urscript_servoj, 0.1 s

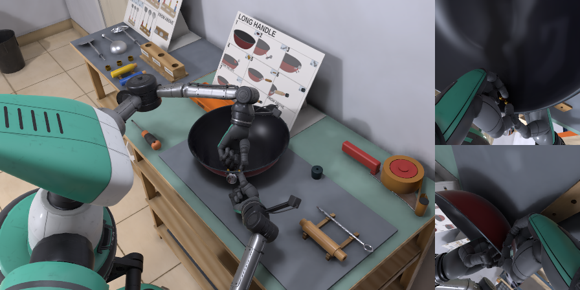R joints 69 14 -61 88 101 -51 112, 485 219 84, -31 91 28, 14 33 -93, 0, tips 20 36 107, 20 55 108, 6 45 63, -10 43 56, -22 42 50. L joints 91 68 -67 97 122 -99 133, 486 221 84, -10 -92 -38, 41 -38 83, 5, tips 18 -33 107, 19 -61 108, 6 -44 68, -10 -41 59, -22 -40 53. Torso joints 108. Base. Camera 425 -585 952, 1 73 -68, 99 -9 -8
servoj([1.1967, 0.2369, -1.0588, 1.5400, 1.7549, -0.8983, 1.9579]) # right
rq_move(255) # right
set_thumb([0.020, 0.036, 0.107]) # right
set_index([0.020, 0.055, 0.108]) # right
set_middle([0.006, 0.045, 0.063]) # right
set_ring([-0.010, 0.043, 0.056]) # right
set_little([-0.022, 0.042, 0.050]) # right
servoj([1.5849, 1.1908, -1.1761, 1.6943, 2.1237, -1.7271, 2.3271]) # left
rq_move(242) # left
set_thumb([0.018, -0.033, 0.107]) # left
set_index([0.019, -0.061, 0.108]) # left
set_middle([0.006, -0.044, 0.068]) # left
set_ring([-0.010, -0.041, 0.059]) # left
set_little([-0.022, -0.040, 0.053]) # left
set_torso([0.108])
set_base([0.000, 0.000, 0.0000])

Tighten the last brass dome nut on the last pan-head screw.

servoj([1.1991, 0.2368, -1.0597, 1.5422, 1.7533, -0.8983, 1.9612]) # right
rq_move(254) # right
set_thumb([0.021, 0.044, 0.102]) # right
set_index([0.021, 0.047, 0.104]) # right
set_ring([-0.010, 0.044, 0.055]) # right
servoj([1.6109, 1.1624, -1.2039, 1.6548, 2.1543, -1.7689, 2.3755]) # left
rq_move(245) # left
set_thumb([0.017, -0.034, 0.107]) # left
set_middle([0.006, -0.044, 0.073]) # left
set_ring([-0.010, -0.040, 0.065]) # left
set_little([-0.021, -0.040, 0.056]) # left
set_base([0.000, 0.000, -0.0003])
